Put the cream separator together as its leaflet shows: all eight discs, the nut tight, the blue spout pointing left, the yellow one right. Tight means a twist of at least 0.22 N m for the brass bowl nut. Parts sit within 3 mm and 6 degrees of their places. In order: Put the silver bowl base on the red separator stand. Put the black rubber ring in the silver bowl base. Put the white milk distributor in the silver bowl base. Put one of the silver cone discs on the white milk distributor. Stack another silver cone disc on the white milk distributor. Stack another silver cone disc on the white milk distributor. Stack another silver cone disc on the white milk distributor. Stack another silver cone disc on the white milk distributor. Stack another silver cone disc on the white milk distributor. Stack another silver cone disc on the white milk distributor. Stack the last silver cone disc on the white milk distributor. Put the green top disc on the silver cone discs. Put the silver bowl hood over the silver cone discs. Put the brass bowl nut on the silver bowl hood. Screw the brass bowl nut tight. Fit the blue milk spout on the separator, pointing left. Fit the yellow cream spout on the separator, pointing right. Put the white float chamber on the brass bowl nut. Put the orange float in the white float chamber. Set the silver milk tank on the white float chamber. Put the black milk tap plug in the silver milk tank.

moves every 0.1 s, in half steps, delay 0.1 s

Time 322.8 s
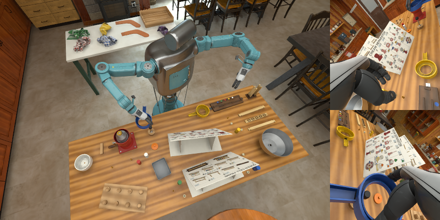C561 R457749370500600500587500451096t515481619i521613621m505609624e392688436 L629723433500600500543500590027t515474624i524432625m506432625e641694522

R457474475500538500500e500488523
R457474475500538500500
R457474475500538500500
R457474475500538500500
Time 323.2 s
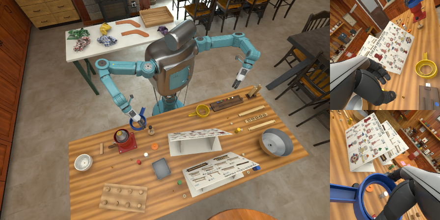C561 R448744365500600500570500429096t515481619i521613621m505609624e392686441 L629723433500600500543500590027t515474624i524432625m506432625e641694522

R457476475500536500500
R457480475498536501500
R457484475499538503500
R457488475500538500500t500507502i498485505
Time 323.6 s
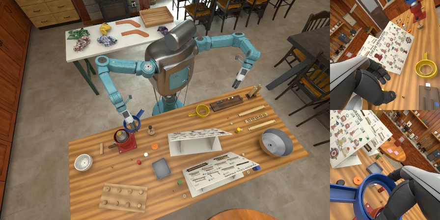C561 R439739360500600500548500412096t515481619i521613621m505609624e393682443 L629723433500600500543500590027t515474624i524432625m506432625e641694522

R457492475500538500500
R456496473500536500500e501492495
R457502475500536500500e502494492
R457506475500538500500e503496489
